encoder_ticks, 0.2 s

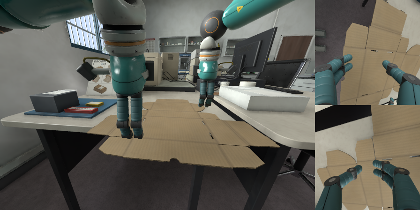R joints 128 51 -104 90 -85 67 72, 595 -118 70, 18 -6 -98, -98 12 -18, 24, tips 0 -21 144, 12 20 146, -12 21 146. L joints 105 53 -74 136 -113 98 113, 412 88 74, 35 6 -93, 93 13 36, 70, tips 0 44 146, 12 -43 147, -12 -43 147. Torso joints 368. Base. Head 7 18. Camera 186 11 184, 94 11 -31, 12 -99 0
3500,2632,868,3070,1084,2812,2863,24,0,-21,144,12,20,146,-12,21,146,3246,2647,1208,3593,760,3161,3339,70,0,44,146,12,-43,147,-12,-43,147,368,0,0,2048,2126,2256

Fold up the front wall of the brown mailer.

3458,2552,901,2903,1148,2836,2691,8,0,-8,140,12,10,144,-12,11,144,3243,2561,1190,3597,737,3168,3349,70,0,44,146,12,-43,147,-12,-43,147,368,0,0,2048,2125,2255
